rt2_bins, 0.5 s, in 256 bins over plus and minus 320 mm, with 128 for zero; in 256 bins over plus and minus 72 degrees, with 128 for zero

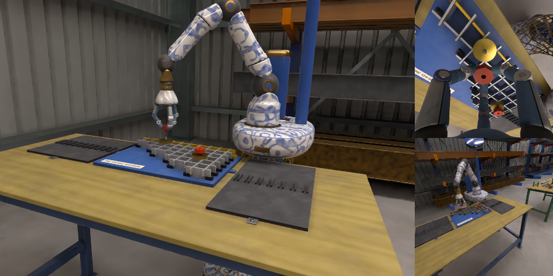R 258 -360 974, 0 0 -100, -27 96 0, 33, tips 0 -24 146, 21 12 146, -21 12 146. Base. Camera 1283 234 1207, -90 -36 -23, -38 93 3

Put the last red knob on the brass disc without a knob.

0 120 122 118 128 128 129 223 128 128 128 128 128 128 128 128 128 128 128 128
